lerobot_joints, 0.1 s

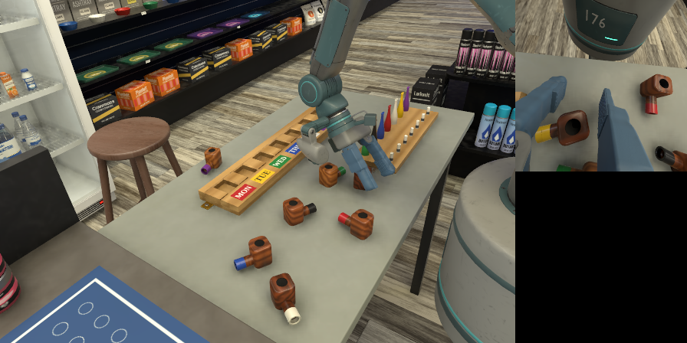R joints -6 47 114 3 59 1, 358 46 43, -64 -3 -77, -4 100 0, 55. Torso joints 248. Base. Camera -75 642 559, 69 -47 -55, -60 -80 -8
{"j1.pos": -6.1, "j2.pos": 46.7, "j3.pos": 113.5, "j4.pos": 2.7, "j5.pos": 59.4, "j6.pos": 1.4, "grip.pos": 61, "t1.pos": 248.1, "forward.pos": 0.0, "left.pos": 0.0, "turn_left.pos": 0.0}

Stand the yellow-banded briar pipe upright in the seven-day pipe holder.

{"j1.pos": -3.9, "j2.pos": 44.0, "j3.pos": 114.7, "j4.pos": 5.6, "j5.pos": 59.3, "j6.pos": 4.6, "grip.pos": 61, "t1.pos": 248.1, "forward.pos": 0.1, "left.pos": 0.0, "turn_left.pos": 0.0}
